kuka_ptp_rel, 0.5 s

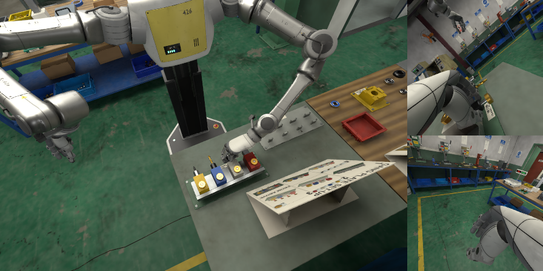R joints 92 94 -97 113 -101 105 -1, 454 -512 329, 31 -22 -93, -72 -70 -7, 33, tips 15 26 134, 26 75 135, 7 75 135, -11 43 71. L joints 61 51 -101 97 -11 12 65, 541 42 73, 9 -30 -95, -6 95 -30, 20, tips 15 -29 134, 26 -65 135, 6 -65 136, -11 -47 60. Torso joints 837. Base. Camera 904 -131 880, -54 11 -84, 33 94 -9

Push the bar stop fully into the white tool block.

R: PTP_REL {A1 -0.04, A2 -0.12, A3 -0.02, A4 -0.18, A5 0.00, A6 -0.03, A7 -0.07}
R: GRIP(33.1)
L: PTP_REL {A1 0.41, A2 -0.62, A3 0.02, A4 -1.71, A5 0.54, A6 1.20, A7 -0.03}
L: GRIP(5.3)
